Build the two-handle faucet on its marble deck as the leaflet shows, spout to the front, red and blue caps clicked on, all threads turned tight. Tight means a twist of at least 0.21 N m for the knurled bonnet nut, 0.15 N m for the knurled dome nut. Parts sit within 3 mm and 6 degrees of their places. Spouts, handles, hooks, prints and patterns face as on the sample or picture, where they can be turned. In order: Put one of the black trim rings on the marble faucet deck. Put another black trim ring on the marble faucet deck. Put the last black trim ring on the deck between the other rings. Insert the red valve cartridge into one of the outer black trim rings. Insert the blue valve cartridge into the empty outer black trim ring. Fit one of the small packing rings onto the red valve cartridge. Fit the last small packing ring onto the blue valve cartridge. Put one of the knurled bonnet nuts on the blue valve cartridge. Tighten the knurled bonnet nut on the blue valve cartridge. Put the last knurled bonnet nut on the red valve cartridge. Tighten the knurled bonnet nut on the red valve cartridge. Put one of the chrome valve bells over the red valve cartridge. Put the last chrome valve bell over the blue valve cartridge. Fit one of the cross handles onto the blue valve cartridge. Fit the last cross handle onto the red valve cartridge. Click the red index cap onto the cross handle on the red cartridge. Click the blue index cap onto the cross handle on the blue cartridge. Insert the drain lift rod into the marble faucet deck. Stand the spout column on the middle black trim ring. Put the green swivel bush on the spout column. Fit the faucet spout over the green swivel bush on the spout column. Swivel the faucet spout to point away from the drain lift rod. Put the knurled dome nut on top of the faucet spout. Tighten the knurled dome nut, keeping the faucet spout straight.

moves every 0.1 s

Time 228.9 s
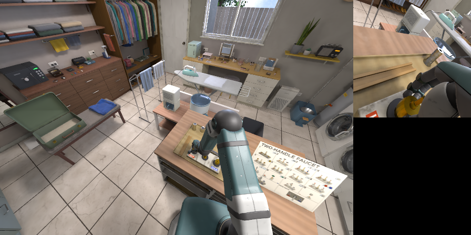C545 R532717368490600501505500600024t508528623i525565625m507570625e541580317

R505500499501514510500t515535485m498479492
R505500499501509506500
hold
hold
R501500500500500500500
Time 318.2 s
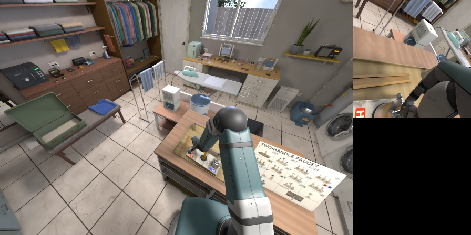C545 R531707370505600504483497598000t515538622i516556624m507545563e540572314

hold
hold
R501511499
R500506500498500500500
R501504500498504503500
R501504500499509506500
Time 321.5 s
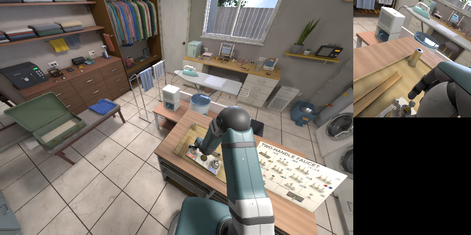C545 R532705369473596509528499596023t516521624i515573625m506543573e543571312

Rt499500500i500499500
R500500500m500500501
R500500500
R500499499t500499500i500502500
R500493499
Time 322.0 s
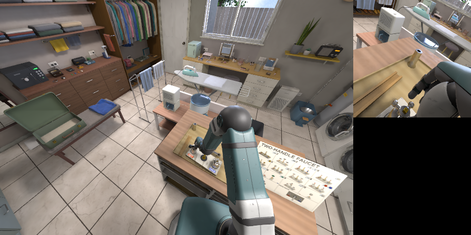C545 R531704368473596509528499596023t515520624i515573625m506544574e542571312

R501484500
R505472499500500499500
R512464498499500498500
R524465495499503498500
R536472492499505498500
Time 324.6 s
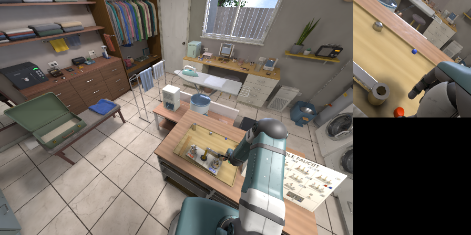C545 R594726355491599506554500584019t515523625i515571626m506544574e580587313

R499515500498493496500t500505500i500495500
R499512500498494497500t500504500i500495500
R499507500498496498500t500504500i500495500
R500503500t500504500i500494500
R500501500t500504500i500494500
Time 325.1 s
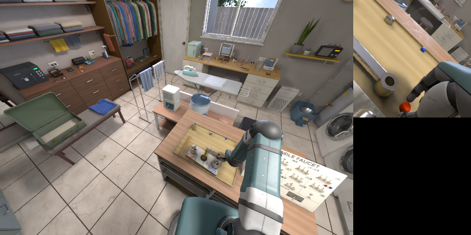C545 R594731355496600502546500589010t515529625i515565626m506544574e580591315

Rt500504500i500494500
R500501499500500500500t500505500i501492500
Rt500505500i501492499
Rt500501500i501495499
Rt500505498i501492497m500500499
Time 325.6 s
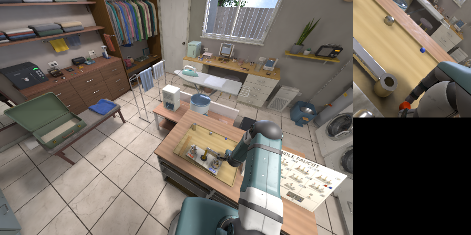C545 R594731356496600502546500589005t515533625i515561627m506544574e580591315

R499501499t501509497i502488496m500500497
R499495499t501512496i502487496
R499487500m500500497
R495475501500499500500i502489496m500500497
R490465502500497500500t501510497m500500497
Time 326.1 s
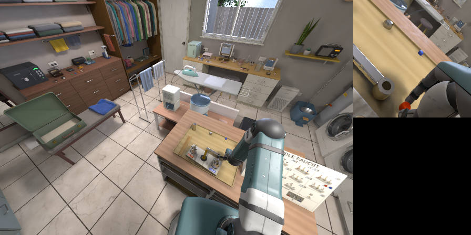C545 R593725355496600502546500589004t515533624i516560626m506544571e579586313

R482459504500496500500m500500497
R475458505500494500500
R468460507499492500500m500500497
R464463507499492500500
R460467508500491500500
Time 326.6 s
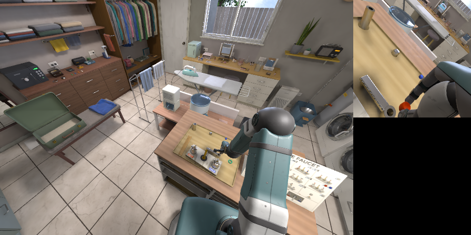C545 R579703358496600501534500594004t515533624i516559626m506544566e567566305

R458471509500490500500t502511497m500500497
R455475510500490501500
R452478511500489501500
R451482510500488500500i501490497m500501498
R450488510500488500500
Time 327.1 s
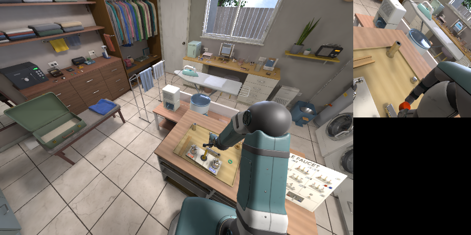C545 R555690363496600501515500599004t516533624i516559626m507544563e553556299

R448497511500489501500
R450507511500490501500
R460521508500491500500
R472531505500494500500
R484528503500497501500
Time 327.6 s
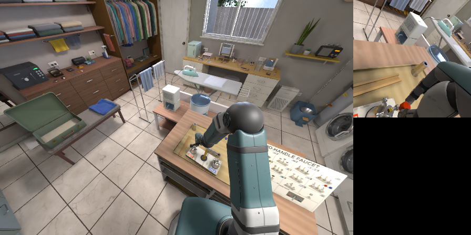C545 R533697368496600500497500600005t516533624i516560626m507545562e542563306

R493520501
R498510499
R500503499
hold
hold
R501502499
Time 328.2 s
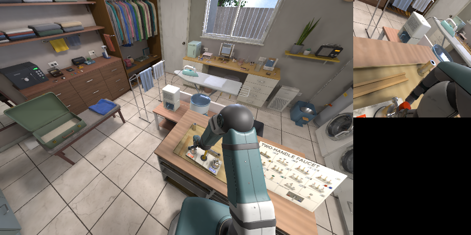C545 R531702368496600500497500600005t516533624i516560626m507545562e541567309

R502504499
R502504501500500500500t502512496
R502504503
R502505503500501500500
R502506503
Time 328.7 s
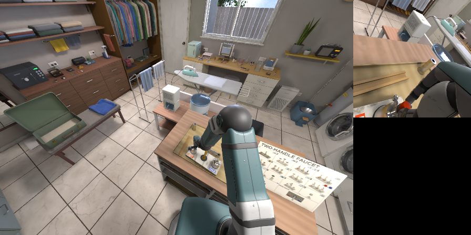C545 R532704369496600500497500600004t516534624i515560626m507545562e541569311

hold
hold
hold
R500503501t502521492i504480492m500500502
R500506500t504534484i507467483
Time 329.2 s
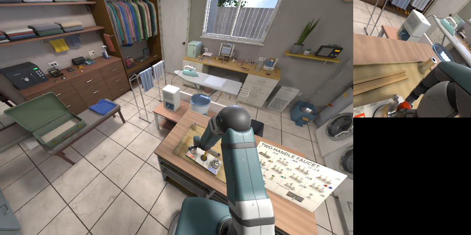C545 R532706369496600500497500600004t516533624i516559626m507545563e541570312

R500507500t505540479i508462478m500500501
R500508500t505540478
R500508500m500500499
Rt505540479
Rt505539479
hold
R501506500t504531486i506471485
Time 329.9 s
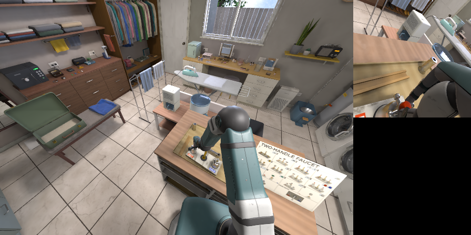C545 R532707370496600500497499600003t516534624i516558625m507545563e541571313

R501503500t501511497i502489497
R500501500t500499500i500501500
R500500500t500497500i500503500
R501500500t500496500i499505500
R501495499t500494500i499508500m500498503
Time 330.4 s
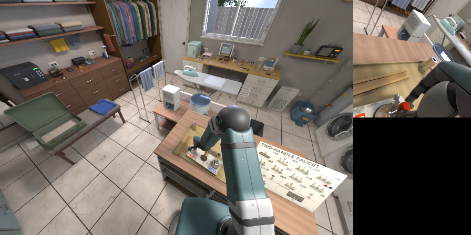C545 R532706369496600500497500600008t516530624i516561626m507545563e541570312

R500491499t499495500i499506500m500499503
R500493500t499497500m500499508
Rt499500500
R500500500m500500504
Rt500501500i500499500m500500502
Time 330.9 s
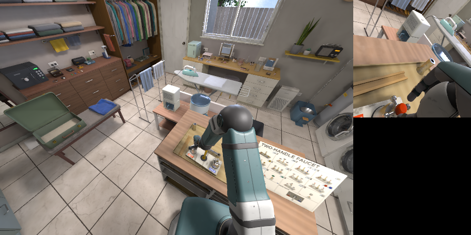C545 R532704369496600500497500600014t515526624i515568626m507543571e542568310

R501500500t500505500i500494500m499500503
R507499503500501500500
R516499507500503500500t500505500i501494500
R529502512500506500500t500500499i500498500
R541505516500508500500t501509498i502489497m500500499
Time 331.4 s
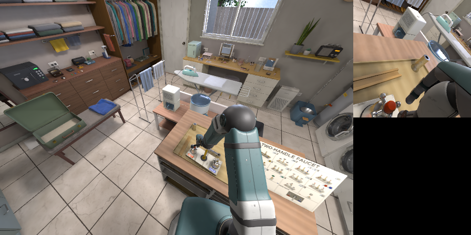C545 R539704372496600500503500600006t515531624i516561626m506543574e545569311

R547507519500509499500t500502500i500499500m500500501
R550508521500509499500t500508498i501491497m500500499
R551509520500508499500t501516495i502485494m500500497
R551510520500508499500t499498501i499504501m500500501
R551510520500508499500
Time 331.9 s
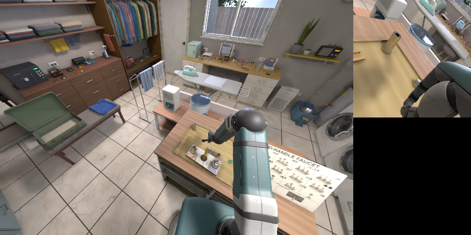C545 R565709383497600500519501598000t516540622i517552623m506543572e559577315

R551510520500507499500m500500502
R551510520500507499500
R551510520501507499500
R550511520501506499500
R549512519500505499500
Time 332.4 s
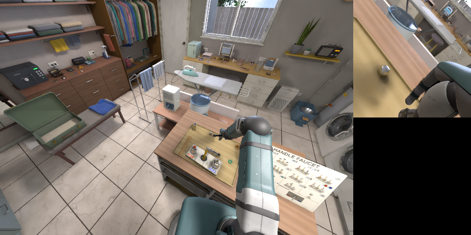C545 R592714395499600500532500595003t515534624i516560626m506543574e572590318

R548512519500505499500
R543513517501505499500
R529514511501504499500
R515513505
R506507502
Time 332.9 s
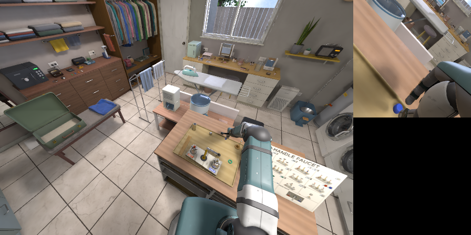C545 R610722402500600500539500592003t515533624i516560626m506544574e579604319

hold
R500500499500500500500
R500500499
hold
R500501500
R500506500
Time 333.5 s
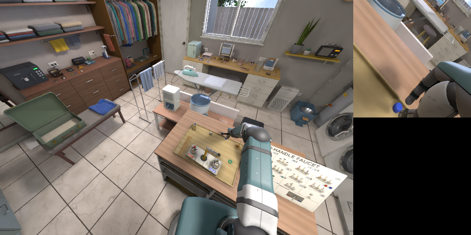C545 R611722402500600500539500592003t515533624i516560626m506544574e580605319

R500512500
R500515500
R500513500
R500507499
R500502499i500501500
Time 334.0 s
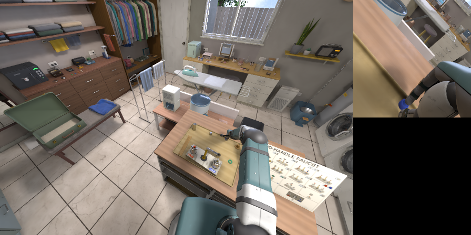C545 R611728402500600500539500592003t515533624i516560625m506543574e580610320

hold
hold
R498501495
R495501491
R494501488i500501500
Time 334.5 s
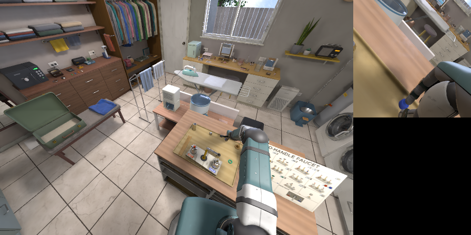C545 R610728400500600500539500592003t515533624i516560625m506543574e580608320

R494501487
R494501488
R495500490
R497497494
R499493498
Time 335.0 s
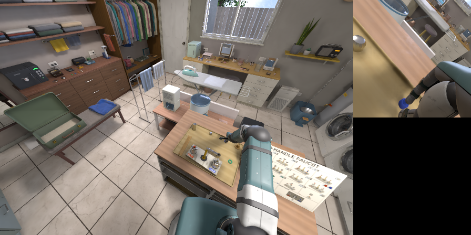C545 R607727395500600500539500592004t515533624i516561625m506543574e580604319

R500487500
R500484500
R500489500
hold
hold
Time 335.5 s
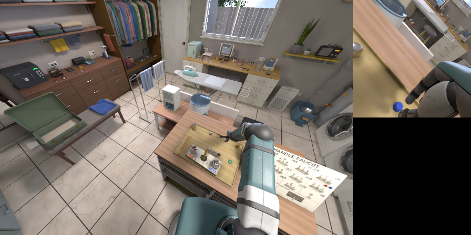C545 R607722395500600500539500592004t515533624i516561625m506543574e579599318

R502494503501502501500t500494500i499506500
R503490506501503502500t500485500i499514500
R503501506501504503500
R502514504501504502500
R501513502
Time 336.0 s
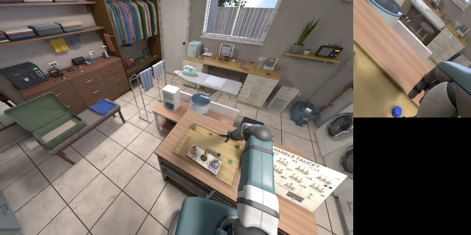C546 R608724397496600502544500590024t515519624i515574625m506543574e580601318

hold
R500500500500500500500
hold
R500500500
R500500500t501506500i500495500
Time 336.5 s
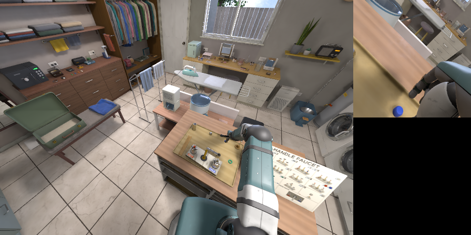C546 R608724397496600502544500590025t514519624i515575625m506543574e580602318

R501504500
R501509501t500506500i500495500
R501512501t500505500i500495500
R501512501t500504500i500495500
R500511501t500504500i500495500
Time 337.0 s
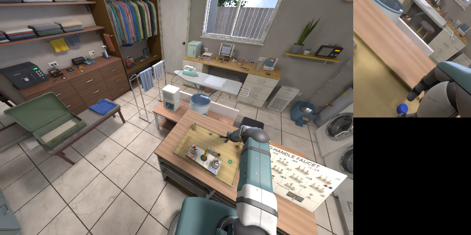C545 R609729398496600501544500590013t515527624i515567625m506543574e580607319

R500509500t500504500i500495500
R500505500t500504500i500495500
Rt500504500i500495500
R500501499t500504500i501494500
Rt500504500i501494500
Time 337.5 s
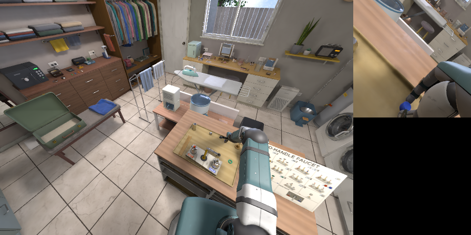C545 R609731398496600502544500590006t515532625i515562626m506543574e580609320

Rt500505500i501493500
Rt500503499i501494498
Rt500507497i501491496m500500498
R500501499t501510496i502488495m500500497
R499496498
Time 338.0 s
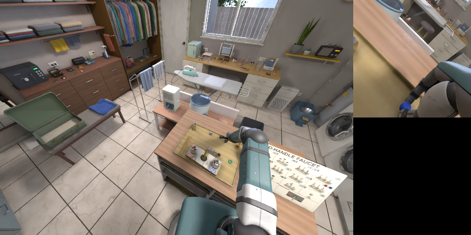C545 R609731398496600502544500590004t515533624i516560625m506543572e580609319

R497490495t501511497m500500497
R490485486m500500497
R483481476500499500500m500500497
R478478469
R475477465500498500500m500500497
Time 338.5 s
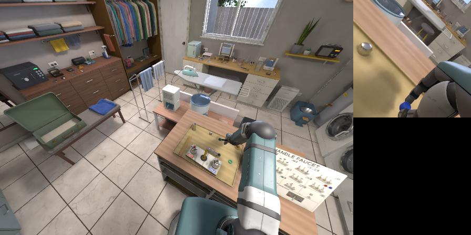C545 R601721386496600502543499590004t515533624i516560625m506544568e578595317

R474478463
R474478462499498500500
R474479462499498500500m500500497
R473479462499498500500
R472480461499497500500
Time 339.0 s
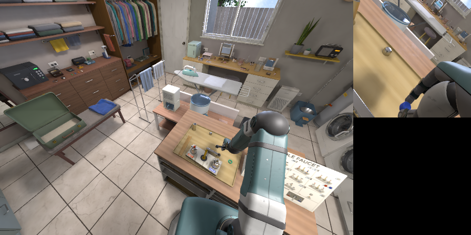C545 R587709365497600502539499592004t515533624i516560625m506544564e572575310

R472481461499497500500m500501498
R473482461499497501500
R473483462499497501500
R473486463499497500500
R475491466500496500500
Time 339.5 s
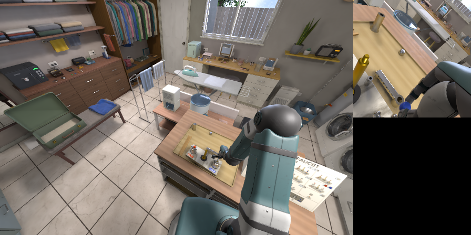C545 R573700344496600502533500594004t515533624i516560625m506545562e565562302

R483500477
R491507489
R496507496
R499503499499500500500
hold
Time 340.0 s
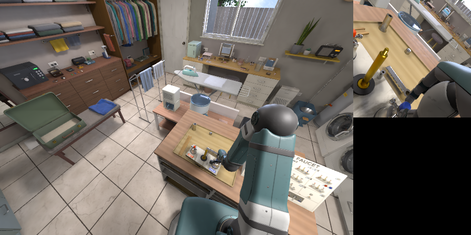C545 R569702339496600501531500595004t515533624i516560625m506545562e564562303

hold
R500502500
R501503500
R502504500
R503505501500501500500
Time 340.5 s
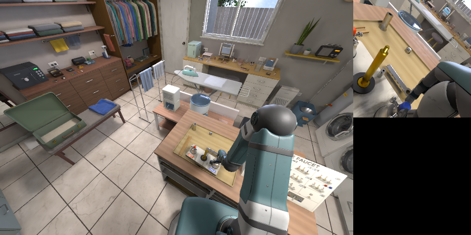C545 R570704339496600501532500595004t515533624i516560625m506545562e564563304

R503505502t502511497i501490497
R503505503
R502504502
hold
R501501500
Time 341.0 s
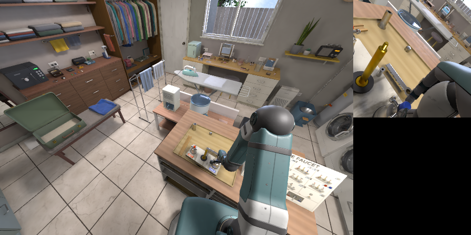C545 R571705340496600501532500595004t516533624i516560626m506545562e565565305

hold
R500500500
R499497498
R498495497
hold
